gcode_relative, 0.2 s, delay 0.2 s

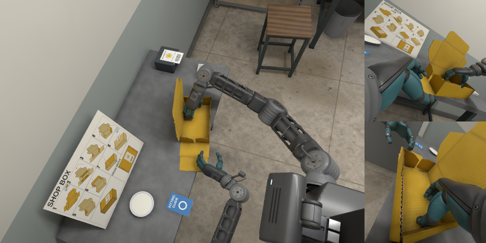R 581 -454 817, 2 -1 -100, 29 96 0, 58, tips 15 10 124, 21 84 125, 4 83 125, -13 83 121. L 441 -247 846, 37 -85 -38, -93 -32 -18, 57, tips 15 -11 124, 21 -83 125, 3 -83 125, -13 -83 122. Base. Camera 347 133 1973, 22 -40 -89, -94 -34 -8

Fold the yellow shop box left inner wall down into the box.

T1 G91 G1 X0.0 Y0.0 Z0.0 A0.0 B0.0 C0.0 S43.2
T1 M100 (thumb) -0.3 1.2 0.2
T1 M100 (middle) -0.1 1.0 0.5
T2 G91 G1 X-6.5 Y4.5 Z-2.4 A4.9 B-5.6 C2.9 S57.1
